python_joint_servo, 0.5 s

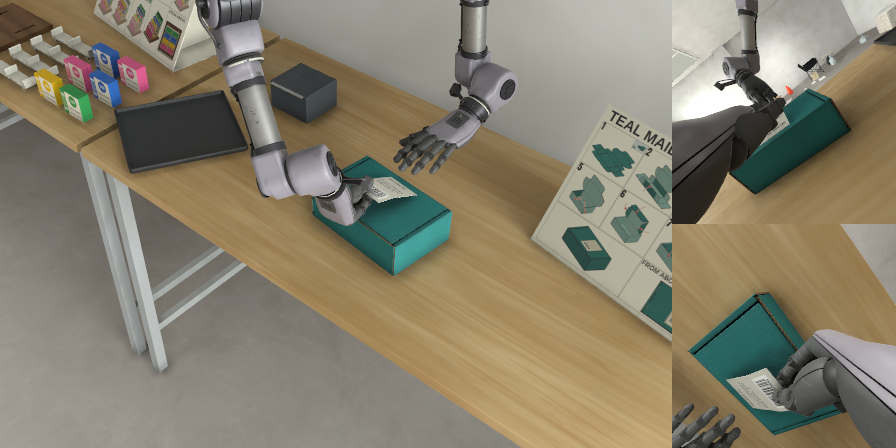R joints -50 4 92 -142 67 -142, -63 -58 936, -51 81 -28, 15 -24 -96, 0, tips 15 41 124, 21 52 125, 5 51 126, -12 43 55, -28 41 51. L joints -53 6 58 -73 61 7, -126 121 890, 10 -36 -93, -25 89 -37, 29, tips 56 -104 74, 30 -143 97, 5 -153 102, -20 -144 98, -44 -122 85. Torso joints 742. Base. Camera 963 -627 1915, -67 33 -67, 44 90 0
right.servo_j([-0.868, 0.078, 1.598, -2.481, 1.170, -2.482])
right.gripper.move(0.000)
right.move_thumb(0.015, 0.041, 0.124)
right.move_index(0.021, 0.052, 0.125)
right.move_middle(0.005, 0.051, 0.126)
right.move_ring(-0.012, 0.043, 0.055)
right.move_little(-0.028, 0.041, 0.051)
left.servo_j([-0.930, 0.098, 1.019, -1.273, 1.057, 0.115])
left.gripper.move(0.029)
left.move_thumb(0.056, -0.104, 0.074)
left.move_index(0.030, -0.143, 0.097)
left.move_middle(0.005, -0.153, 0.102)
left.move_ring(-0.020, -0.144, 0.098)
left.move_little(-0.044, -0.122, 0.085)
torso.move(0.742)
base.move(0.000, 0.000, 0.000)

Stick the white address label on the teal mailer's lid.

right.servo_j([-0.862, 0.076, 1.585, -2.500, 1.144, -2.479])
right.move_thumb(0.017, 0.052, 0.120)
right.move_index(0.020, 0.045, 0.122)
right.move_middle(0.005, 0.047, 0.123)
right.move_ring(-0.012, 0.043, 0.056)
right.move_little(-0.028, 0.040, 0.051)
left.servo_j([-0.797, 0.050, 0.805, -1.272, 1.059, 0.021])
left.move_index(0.031, -0.143, 0.097)
left.move_little(-0.045, -0.122, 0.086)
